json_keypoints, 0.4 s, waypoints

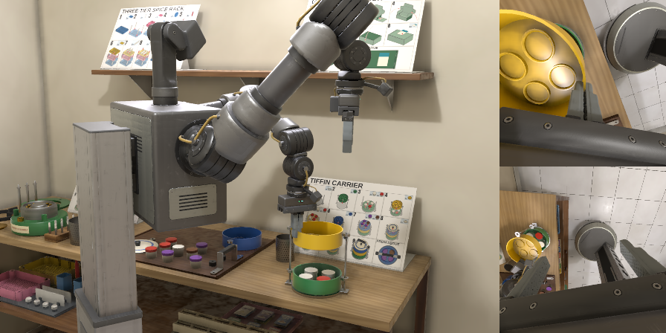R 414 -263 515, 0 0 -100, -64 -77 0, 110. L 481 52 192, 0 0 -100, -99 11 0, 2. Camera -431 -1314 715, 47 86 -19, 88 -48 0
{"right": {"points": [414.2, -263.7, 635.0, 455.9, -213.5, 515.2, 372.3, -313.0, 514.9]}, "left": {"points": [482.0, 52.3, 311.5, 470.6, 53.4, 191.6, 492.3, 51.1, 191.5]}}

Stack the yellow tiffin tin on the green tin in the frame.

{"right": {"points": [413.8, -263.9, 635.1, 455.5, -213.7, 515.2, 371.9, -313.2, 514.9]}, "left": {"points": [481.2, 52.1, 268.1, 472.3, 53.1, 148.0, 492.1, 51.0, 148.2]}}
